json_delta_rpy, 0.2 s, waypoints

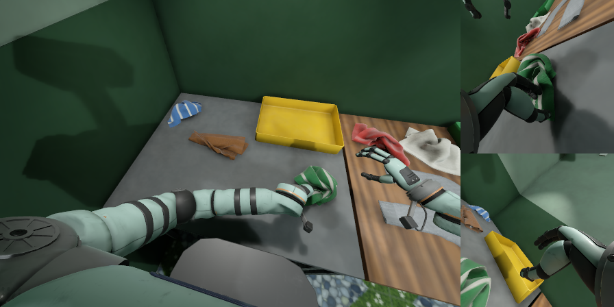R 466 -288 952, 54 46 -71, 54 46 71, 53, tips 13 7 104, 18 72 105, 4 72 105. L 387 -157 796, 8 -6 -99, -80 59 -10, 34, tips 12 -16 105, 18 -63 106, 3 -63 105. Base. Head 14 49. Camera 120 17 1383, 56 16 -81, 25 -97 -3

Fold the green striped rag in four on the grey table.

{"right": {"position": {"x": 0.1, "y": -0.1, "z": -0.2}, "grip": 0.66, "thumb": {"thumb_x": 0.0, "thumb_y": -0.1, "thumb_z": 0.0}, "index": {"index_x": 0.0, "index_y": -0.1, "index_z": 0.0}, "middle": {"middle_x": 0.0, "middle_y": 0.2, "middle_z": 0.0}}, "left": {"position": {"x": -0.5, "y": 0.3, "z": -3.4}, "rotation": {"roll": 0.0, "pitch": 0.1, "yaw": 0.0}, "thumb": {"thumb_x": 0.0, "thumb_y": 0.5, "thumb_z": -0.4}, "index": {"index_x": 0.0, "index_y": 0.1, "index_z": 0.0}, "middle": {"middle_x": 0.0, "middle_y": -0.2, "middle_z": 0.1}}, "base": {"forward": 0.2, "left": 0.0, "turn_left": 0.0}, "head": {"pan": -0.1, "tilt": 0.0}}
